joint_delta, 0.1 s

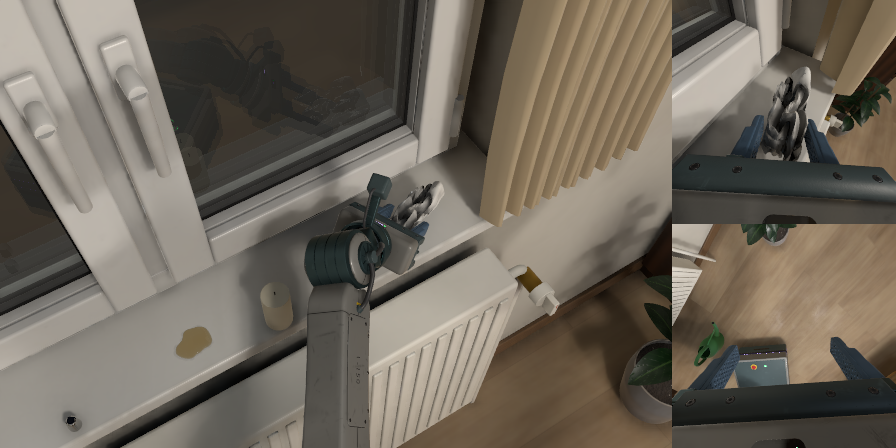R joints 48 0 68 0 -116 0, 726 -239 29, 0 0 -100, 0 -100 0, 110. L joints 39 29 64 -127 60 -36, 815 474 49, 76 -26 -59, -32 -95 0, 48. Torso joints 841. Camera 229 412 916, 53 15 -83, 25 -97 -2

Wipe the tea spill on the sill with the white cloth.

L498500502502497499497
